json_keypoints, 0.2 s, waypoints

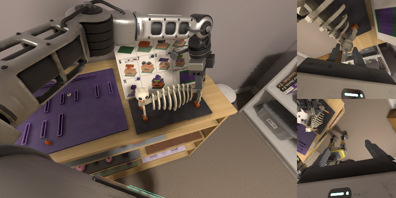R 316 -250 553, 0 0 -100, 0 -100 0, 110. L 518 -72 133, -7 -33 -94, 98 -20 0, 40. Base. Head 17 53. Camera 111 21 507, 58 17 -80, 29 -96 0
{"right": {"points": [316.2, -250.5, 673.1, 316.2, -185.5, 553.1, 316.2, -315.5, 553.1]}, "left": {"points": [526.0, -32.4, 245.9, 547.1, -78.2, 133.0, 488.6, -66.5, 133.0]}, "base": [0.0, 0.0, 0.000], "head": [0.291, 0.926]}

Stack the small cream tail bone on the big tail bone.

{"right": {"points": [316.1, -250.6, 673.3, 316.1, -185.5, 553.3, 316.1, -315.5, 553.3]}, "left": {"points": [526.0, -32.6, 248.5, 549.5, -78.8, 135.5, 486.1, -66.0, 135.6]}}
